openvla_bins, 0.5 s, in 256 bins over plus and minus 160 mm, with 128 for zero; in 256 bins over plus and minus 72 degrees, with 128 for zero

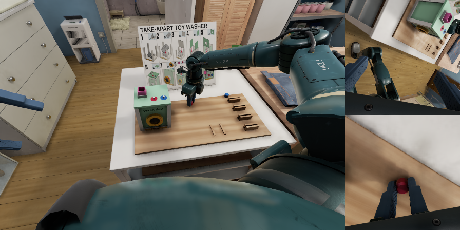R 88 -62 706, 0 66 75, 59 -61 53, 19. L -311 24 308, 60 26 75, 65 -72 -27, 110. Base. Head -29 49. Camera 524, 0 -66 -75

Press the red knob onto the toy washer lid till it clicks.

119 94 78 128 128 128 1 128 128 128 128 128 128 255 128 128 128 128 128
